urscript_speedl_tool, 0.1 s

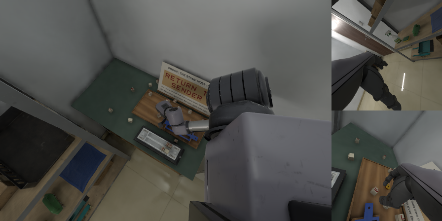R -26 863 366, -1 100 7, -55 -6 83, 16, tips 15 24 125, 22 68 126, 5 44 74, -11 40 66, -27 38 59. L -149 819 -325, -3 94 -34, 96 12 26, 96, tips 15 12 123, 26 -105 124, 5 -106 125, -16 -106 122, -40 -102 103. Base. Head -83 66. Camera 1751, 0 91 41, 100 0 0

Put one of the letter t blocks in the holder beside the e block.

speedl(in_tool([-0.168, 0.043, 0.085, 0.04, 0.11, 0.95]), a=5) # right
rq_move(212) # right
set_thumb([0.000, 0.000, 0.000]) # right
set_index([0.000, 0.000, 0.000]) # right
set_middle([0.000, 0.000, 0.000]) # right
set_ring([0.000, 0.000, 0.000]) # right
set_little([0.000, 0.000, 0.000]) # right
speedl(in_tool([0.000, 0.000, 0.000, 0.00, 0.00, 0.00]), a=5) # left
rq_move(0) # left
set_thumb([0.000, 0.000, 0.000]) # left
set_index([0.000, 0.000, 0.000]) # left
set_middle([0.000, 0.000, 0.000]) # left
set_ring([0.000, 0.000, 0.000]) # left
set_little([0.000, 0.000, 0.000]) # left
set_base([0.000, 0.000, 0.00])
set_head([0.00, 0.00])
